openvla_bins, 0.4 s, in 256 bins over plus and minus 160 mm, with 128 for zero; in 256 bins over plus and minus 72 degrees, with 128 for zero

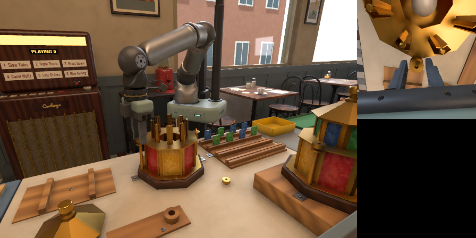R -118 57 566, 2 95 32, 62 24 -75, 31. Base. Camera 362, -2 -95 -32

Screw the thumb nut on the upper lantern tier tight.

128 128 128 126 46 100 72 128 128 128
